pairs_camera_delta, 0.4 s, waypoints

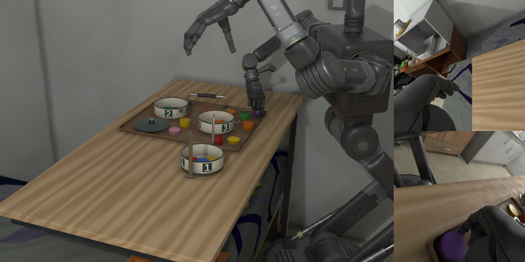R 268 -83 2181, -1 91 41, 20 40 -89, 26, tips 15 18 124, 15 75 125, 6 44 71, -10 40 63, -21 39 57. L 36 -218 1318, -1 91 41, 100 -3 8, 96, tips 15 12 123, 21 -106 124, 4 -106 125, -13 -107 122, -28 -104 102. Base. Camera 832, 1 -91 -41

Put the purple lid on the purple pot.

R: position x=-50 y=-29 z=-15 rotation rx=-0.1 ry=+8.0 rz=+3.6 grip=-15 thumb thumb_x=+2 thumb_y=+18 thumb_z=-3 index index_x=+2 index_y=-17 index_z=-3 middle middle_x=+0 middle_y=+0 middle_z=-5 ring ring_x=+0 ring_y=+0 ring_z=-5 little little_x=+0 little_y=+1 little_z=-4 | L: position x=+0 y=+0 z=+0 | base forward=+0 left=+0 turn_left=+0.0
